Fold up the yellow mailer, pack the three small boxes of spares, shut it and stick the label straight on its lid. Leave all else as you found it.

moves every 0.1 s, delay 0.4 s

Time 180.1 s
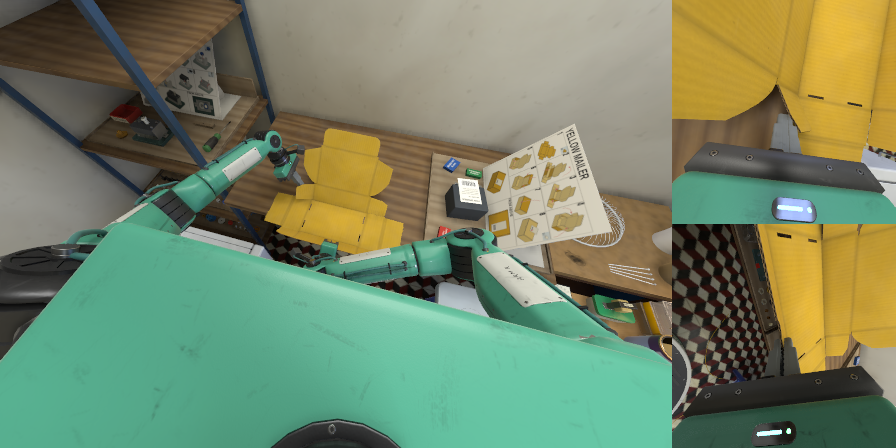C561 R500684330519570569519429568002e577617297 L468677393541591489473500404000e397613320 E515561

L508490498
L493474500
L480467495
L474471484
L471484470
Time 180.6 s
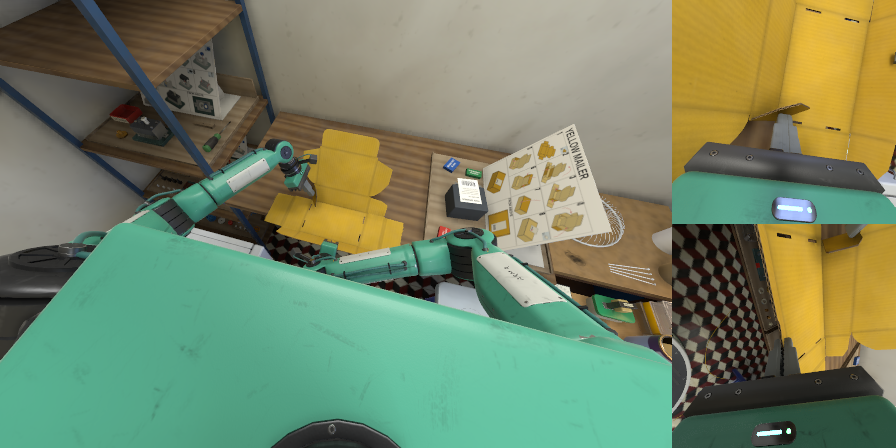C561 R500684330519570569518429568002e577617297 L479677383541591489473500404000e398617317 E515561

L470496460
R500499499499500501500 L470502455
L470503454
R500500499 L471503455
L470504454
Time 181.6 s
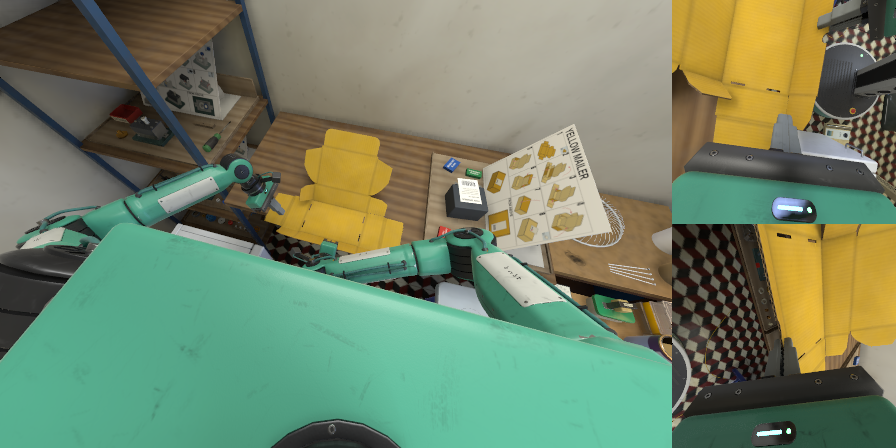C561 R500684330520570568518429568002e577617297 L453667353541591489474501404000e364601295 E515561

L497500494
hold
hold
L504512497
L507526495
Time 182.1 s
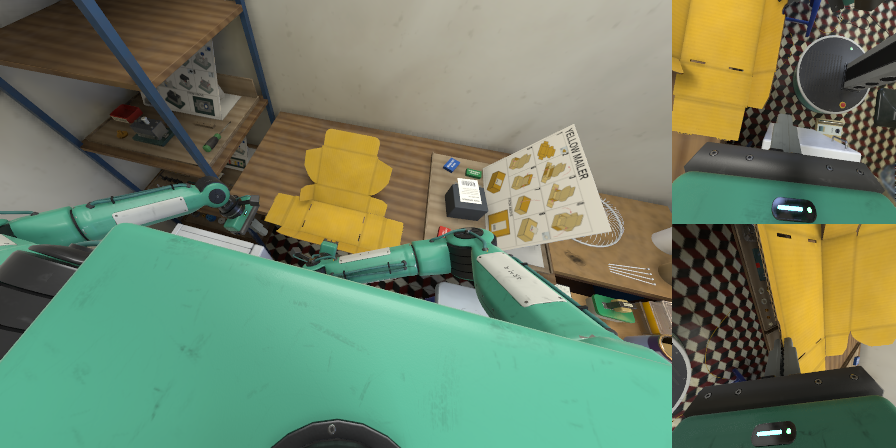C561 R500684331520570568518429568002e577617297 L441669336541591489474500404000e353585286 E515561

L509534494
L509535495
L510530499
L510521505
L510502512
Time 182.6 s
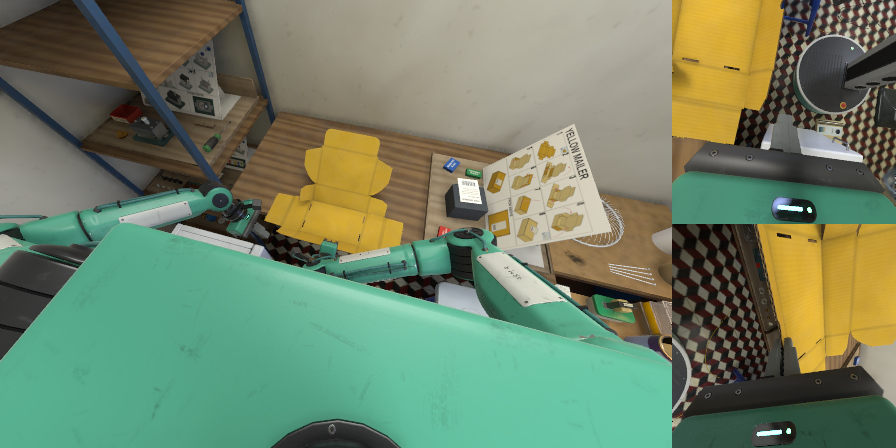C561 R500684330520570568518429568002e577617297 L442674335541590489473500404000e354590285 E515561

L510484518
L514476519
L518478517
L524482516
L529487514
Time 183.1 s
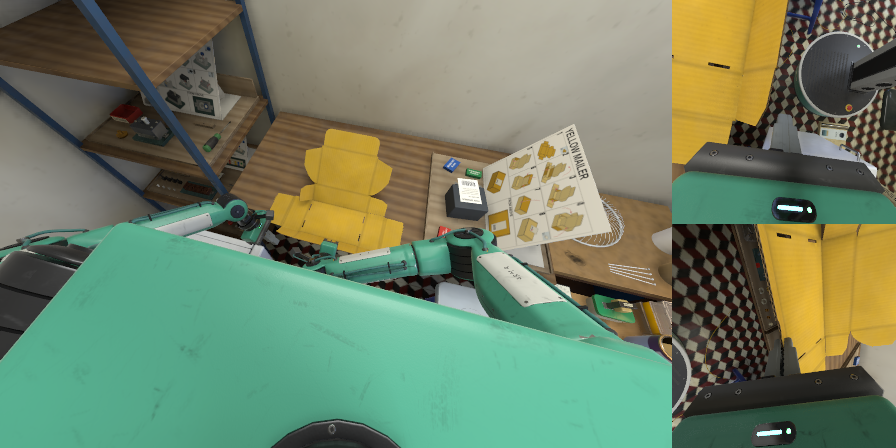C561 R500684330520570568518429568002e577617297 L447687337541590489473500404000e361602285 E515561

L532493511
L532497508
L529502502
L524506496
L514504495
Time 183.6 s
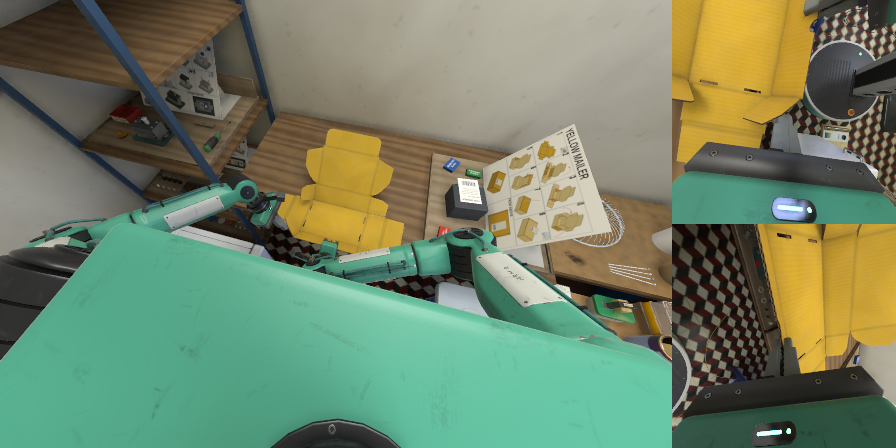C561 R501684331520570568519429568002e577617297 L458677347541591489473500404000e367606293 E515561

L505501497
hold
hold
hold
L495485500
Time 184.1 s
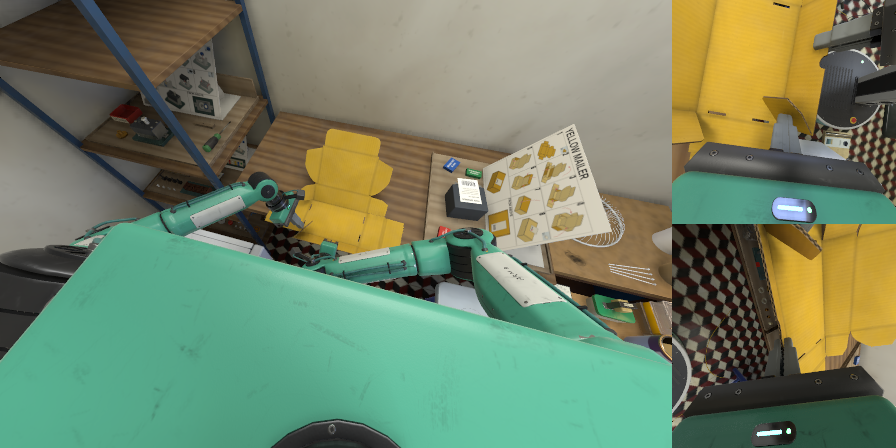C561 R500684330520570568519429568002e576617297 L471678348541591489473500404000e376614297 E515561

L488472502
L481468502500495498500
L478474501499490497500
L478484499498486496500
L481495497498483495500
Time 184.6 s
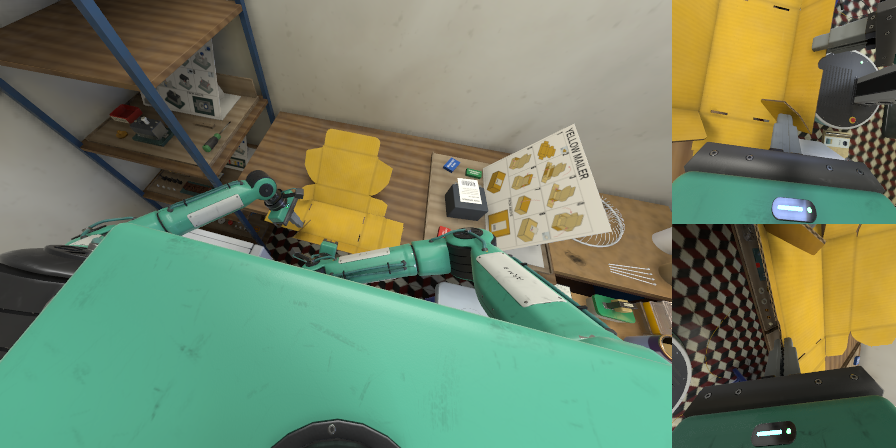C561 R500684330520570568519429568002e576617297 L469674348541591489474500404000e374613297 E515561

L483501496498482494500
L484503496498482495500
L483504496498482495500
L483504496498482495500
L483503497498482495500
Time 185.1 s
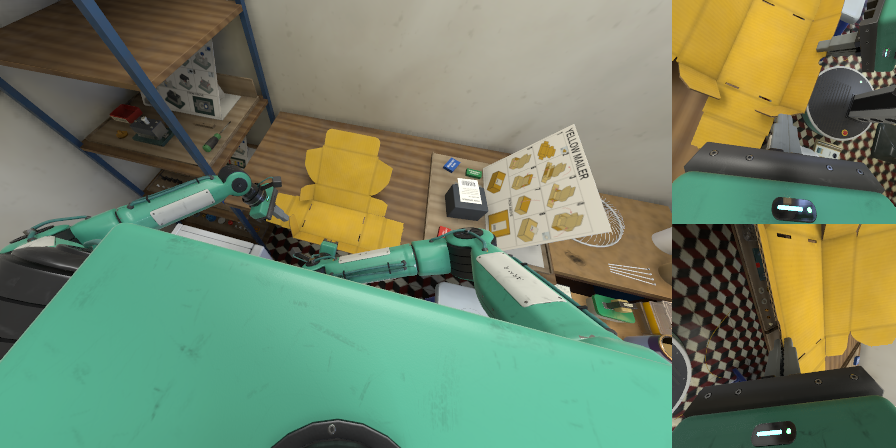C561 R500684330520570568519429568002e577617297 L458666348549587497496499400000e363602291 E515561

L483503496498482494500
L483503496498483494500
L482503497498483495500
L483504497499482495500
L485506497499482495500
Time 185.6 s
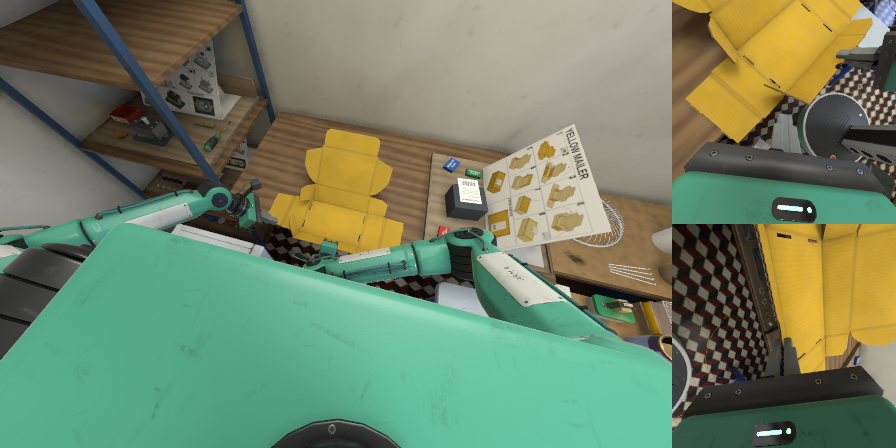C561 R500684330520570568519429568002e577617297 L448668347556582511530493405000e354593281 E515561

L487509498498482495500
L489512499498482495500
L492516500498482495500
L495518501498482495500
L498522502498482495500
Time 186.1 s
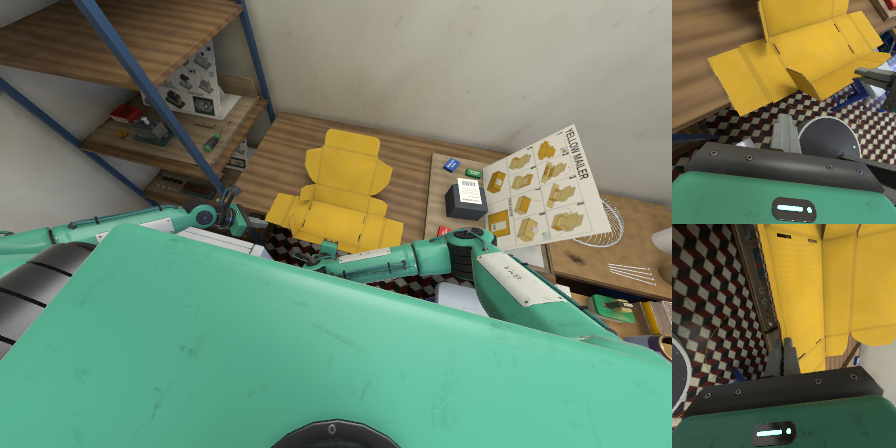C561 R500684331520570568519429568002e577617297 L439671346558577528558485420000e349583275 E515561

L500525503498482495500
L502527504498482495500
L505528505499483496500
L514527510500488498500
L524524515501493500500
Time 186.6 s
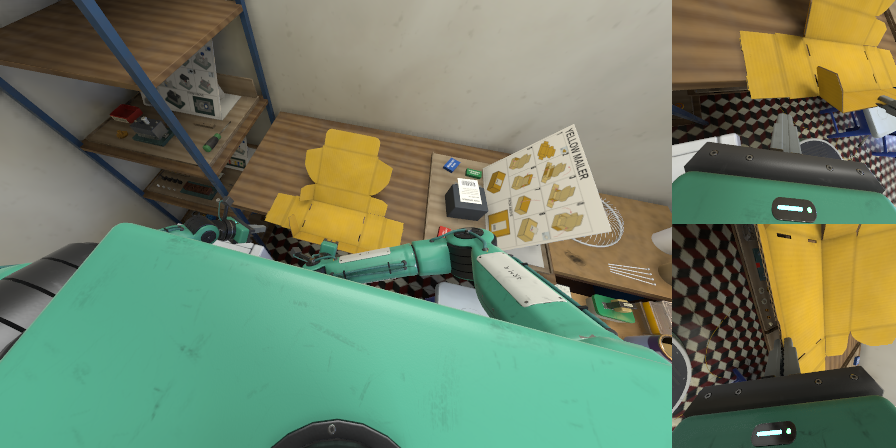C561 R500684331520570568519429568002e577617297 L436681347553573543579475444000e352594263 E515561

L531514519
L534503519
L526484515499501500500
L516467509497501499500
L517460504495502501500
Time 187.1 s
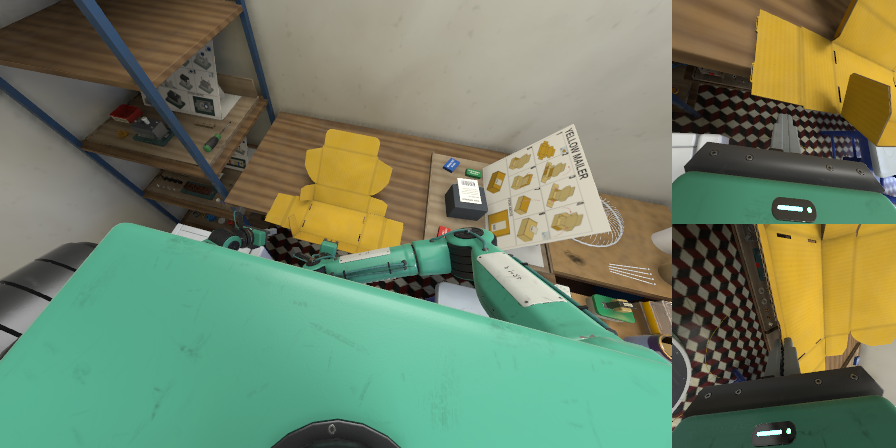C561 R500684331520570568518429568002e577617297 L443696353546570554588470463000e369620251 E515561

L522462502493502503500
L530469500493501505500e517513519
L535475498493500506500
L535484495494500506500
L531493493495500505500
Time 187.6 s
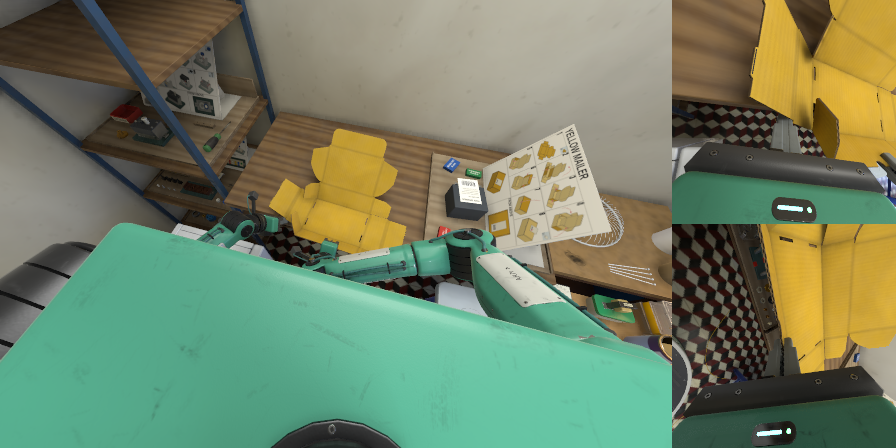C561 R501684331521569569521428566003e577617297 L454684359546574549588470463000e376627256 E515561

L520497494
L510498496498501500500
hold
hold
hold
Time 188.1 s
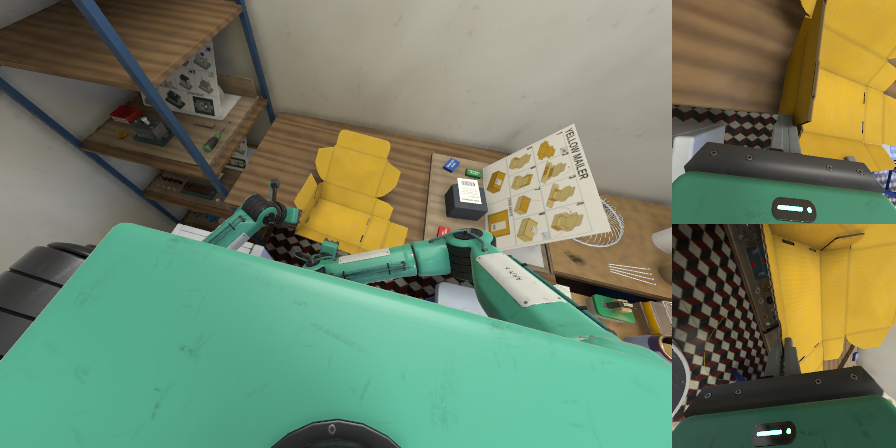C561 R501683331522568570521427565003e576617297 L469676358537583541591476467000e387635265 E515561

hold
hold
hold
L489490495501500498500
L476482492502500497500
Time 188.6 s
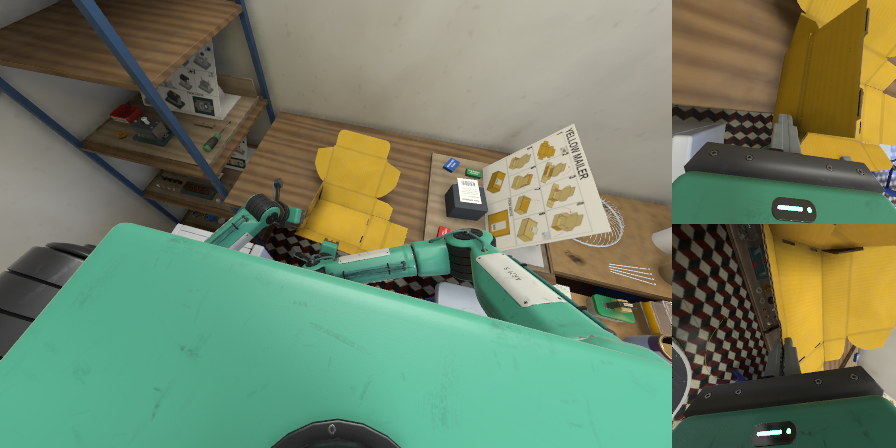C561 R501684331521569569521428566003e576617297 L470676357537584540591476466000e388635266 E515561

L468479485502500497500
R500500498499499499510 L467479479503501497512
R501501498503500498500 L473482474506503500500
R500502497508500497509 L481487473508505505500
R500503495513501496500 L492494478509507509500
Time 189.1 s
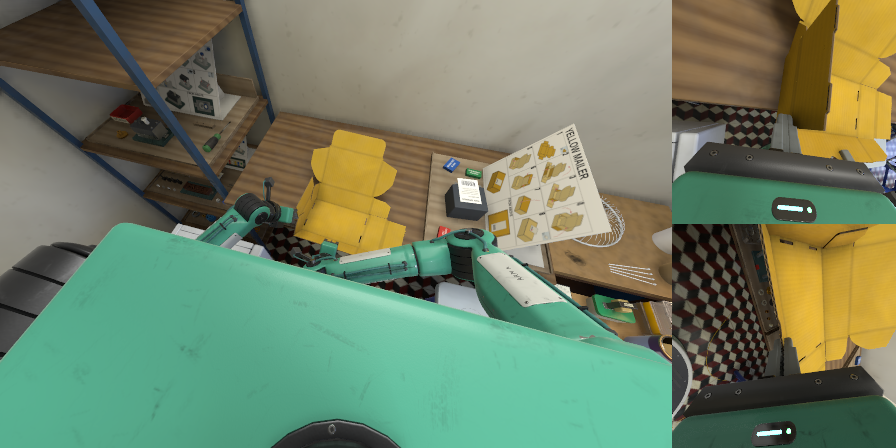C561 R500684330518570569520429567003e577617297 L464671355539582541590474466000e383632263 E515561

R499502492516501496508 L502501484510508511500
R496496482515500496500 L507504488511509512500
R496489473511500497500e490513488 L508504489511509512500
R506482472502499501500e513509489 L508504488510509512500
R520477480494498506496 L508504487511509512500
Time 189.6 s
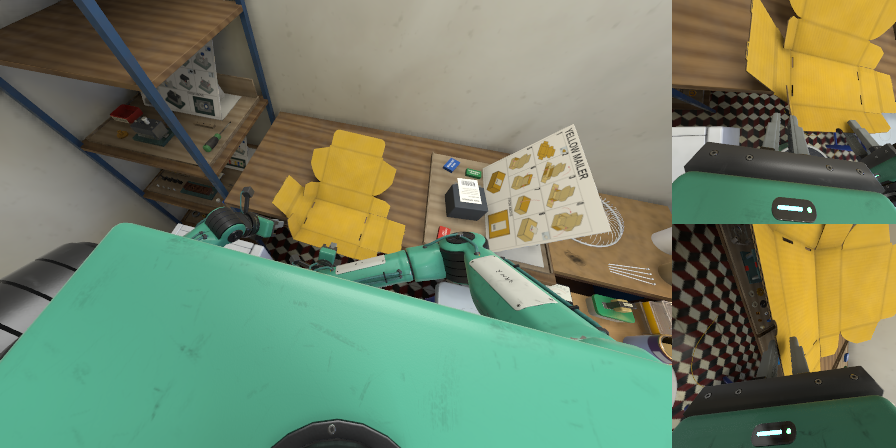C561 R500685329522559578517419556025e574619296 L453665344537579548589485456012e369619251 E515561

R531480501489497508500 L509503489511509512500
R534487519487496509500 L509503490511509512505
R534492531487496509500 L508504490510509512500
R533494534487496509500e552467505 L508505489510509512500
R533494533487497510495e549465503 L508505489511509512500
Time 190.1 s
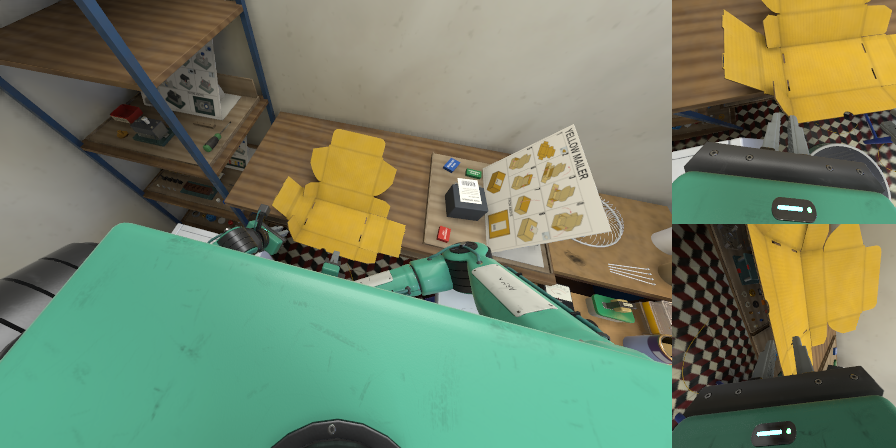C561 R504677319519555582517416552025e577623292 L457668338529576559580515441012e372622245 E515561

R534494533486497509500 L509505490511509512506
R533494533486496509500 L510505490511509512500
R533493534487496509493 L510505491511509512500
R533493533487496509500e531464498 L510506492511509512500
R533494533487496509491e525463501 L510506493511508512505
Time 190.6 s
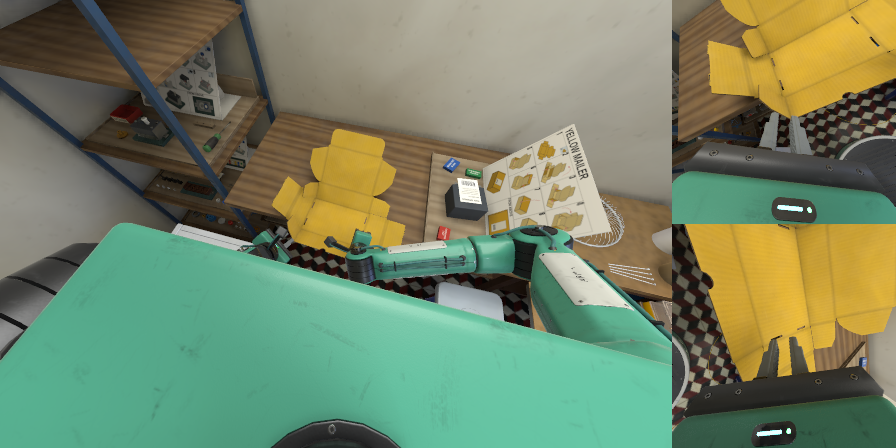C561 R521673335503575566527436572016e605608294 L461670333523569569562544435023e375624239 E515561

R532495535486496510500 L510507493511508512500
R530496534486496510500 L510507492511509512500
R528497536486497509500 L510506492511509512500
R525499538486497509500 L511506492510509512506
R523499539486496509500 L511507492510509512500
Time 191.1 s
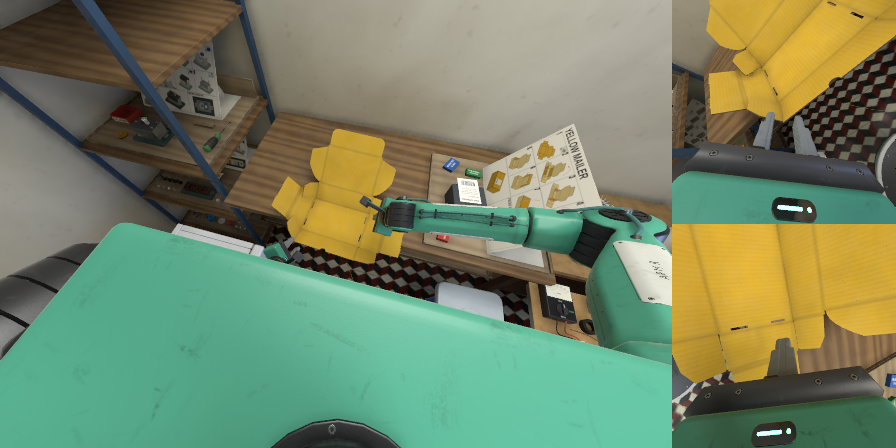C561 R539670354485588545530461587000e623589293 L466674329520559578539569439028e379626233 E515561

R522499537487496509500 L511507493511509512500
R517500528490497508500 L510507492511509512500
R514500521492498506500 L510506492510509511504
R507500511495499503500 L508505493508507509500
L507503495507505507500
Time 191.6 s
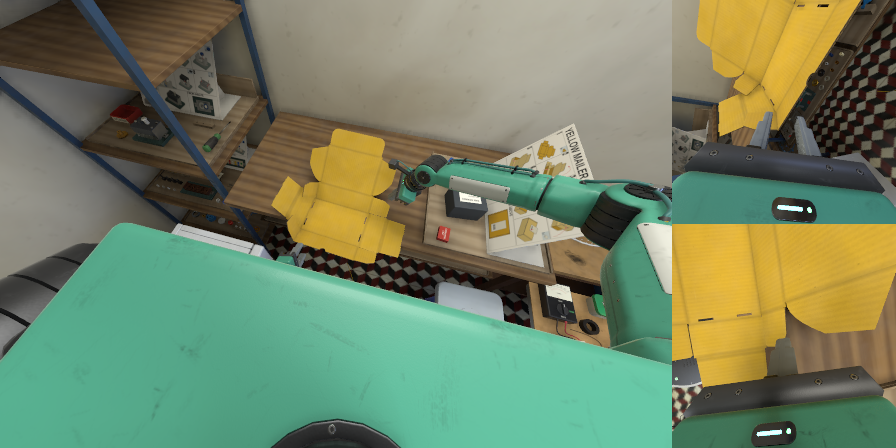C561 R553669375467592521529489595000e624578297 L472678325522547585511586450034e384629229 E515561

R500499499 L504502497504503504500
R500499499501500500500
R500499499
hold
hold
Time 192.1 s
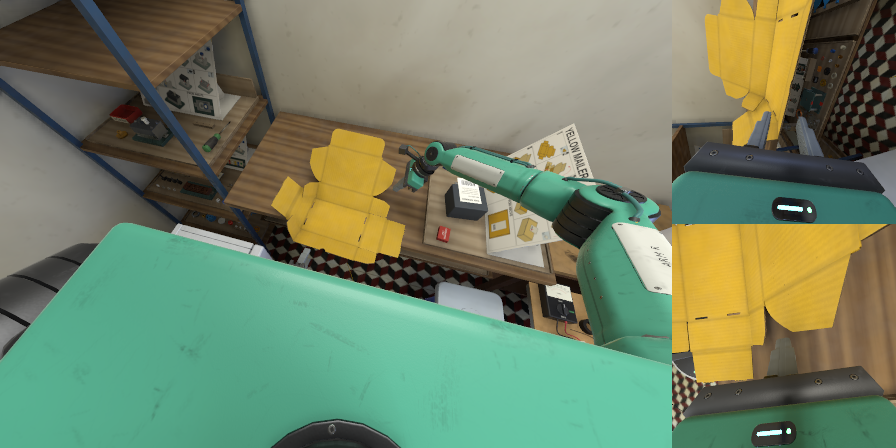C561 R558669383460591511527501596000e617584300 L477681322526537589490593464038e387630227 E515561

hold
L499499499
L498500499
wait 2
L500499500
hold
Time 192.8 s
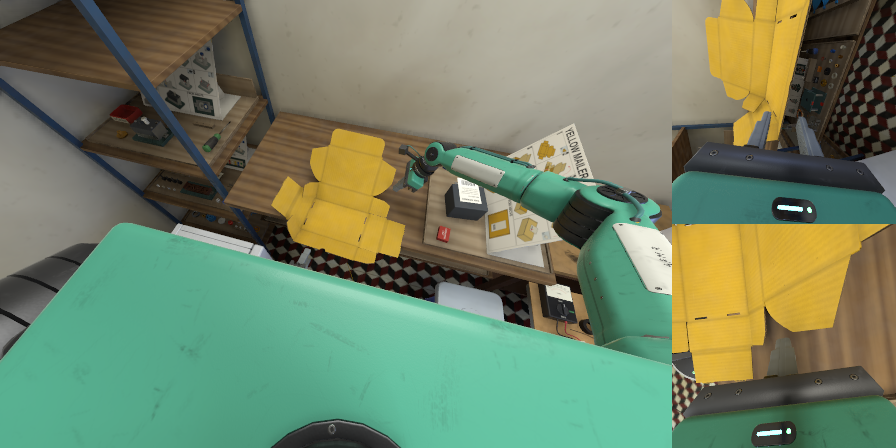C561 R558669383459591511527500596000e617584300 L477681322526537589490593464038e386630228 E515561

L502501505501501500497
L506506515501503500500
L508509522501503500491
L508510524501502500500
L508509522501501500490
L507507520
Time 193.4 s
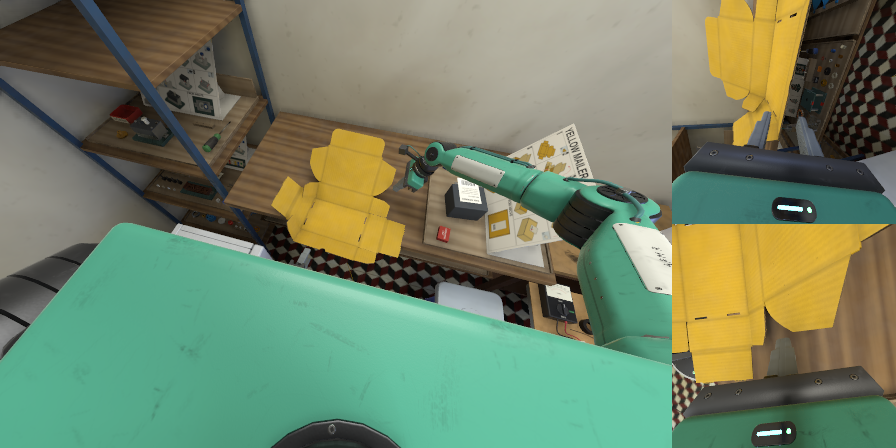C561 R558669383459591511527500596000e617584300 L477681323527537589490593464035e386630228 E515561

L505505514
L502502506
hold
hold
L500499499500501500484
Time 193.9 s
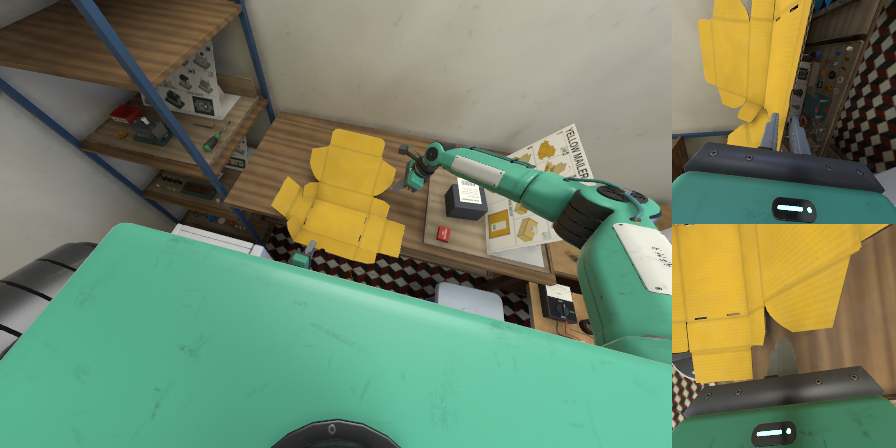C561 R558669383459591511527500596000e617584300 L481686335530535589489594466016e391636237 E515561

hold
hold
hold
L500499499498499501500
L499497500493498502500
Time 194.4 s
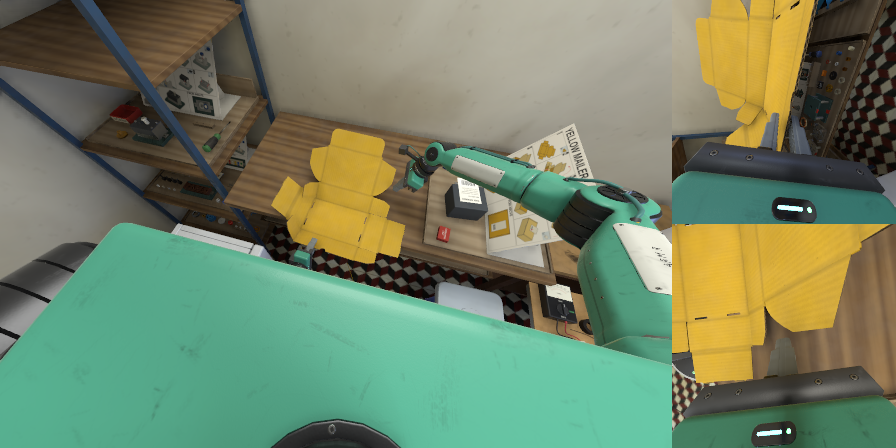C561 R558669383459591511527500596000e617583300 L481687337530536588488593466015e392637238 E515561

L498496501489498503500
L498495501485498504500
R500499499 L498495502483498505500
L498496501483498505500
R498507500 L499496500485498504500
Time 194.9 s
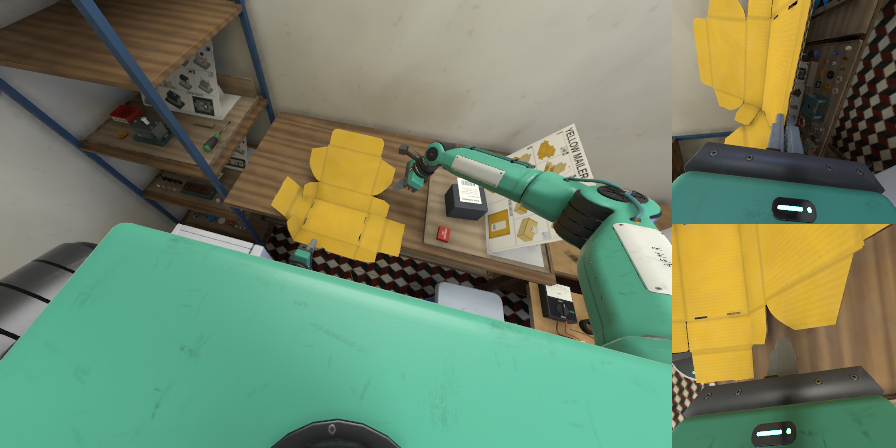C561 R558669383459591511527500596000e617584300 L481687337529540587487592462002e392637240 E515561

R492520502 L499497500487498504500
R487530503 L499498500491499503500
R485533504
R485532500e474519506
R486526495
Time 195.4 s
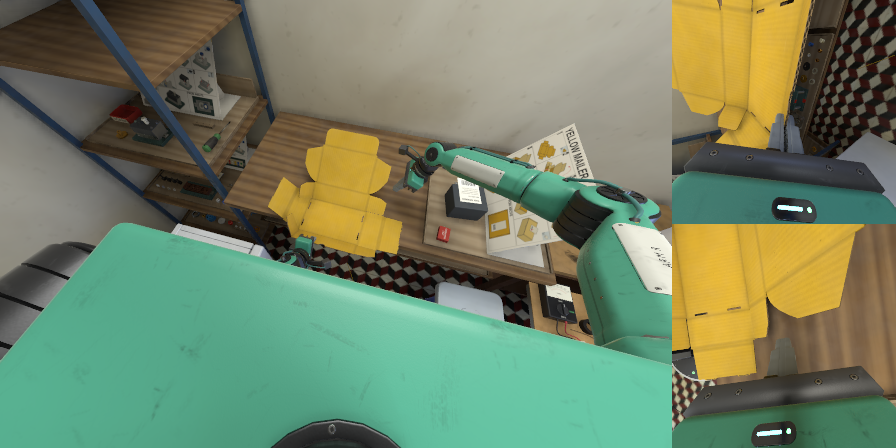C561 R558671383460591511527500596000e616584300 L481684338522564573482577438002e388636252 E515561

R488511488
R490491482
R490478479
R485476480
R479480481e508486502
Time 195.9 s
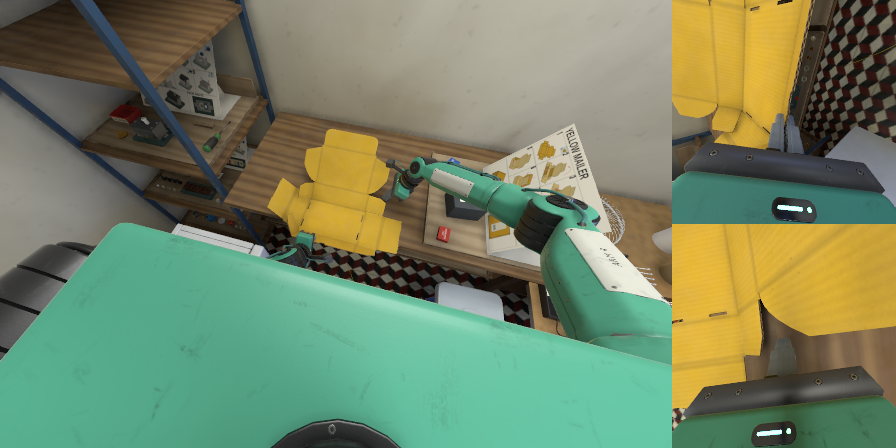C561 R551687384460591511527500596000e605595302 L480684338520570569481571433002e388636255 E515561

R474485483e502488504
R470490485e495494506
R468495487e489498508
R470500493e484502509
R473505500e480507508
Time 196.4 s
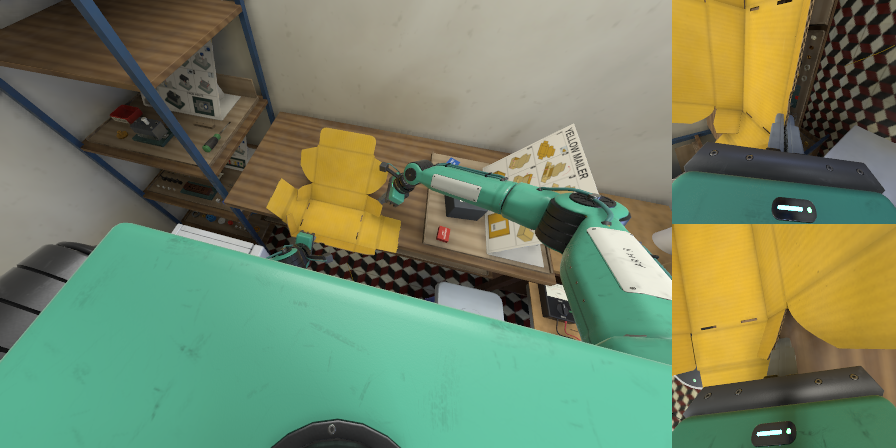C561 R543680374460591511527500596000e613588301 L480684339519570569481571433002e389636255 E515561

R485498503e487503506
R501482499e505490501
R513470491e521481496
R517468480e529478491
R515477466
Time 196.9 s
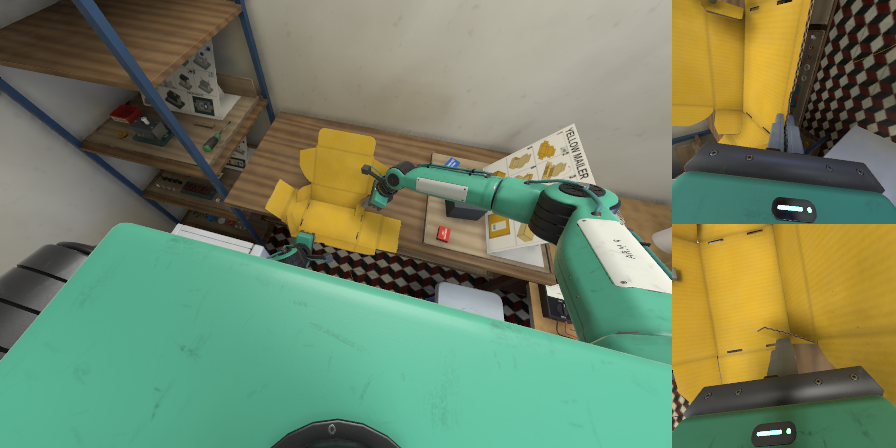C561 R528678370460591511527500596000e607587305 L480684339519570569481571433002e389636255 E515561

R510491454
R505501446
R504503446e523498482
R504504445e521499482
R504503445e520502480
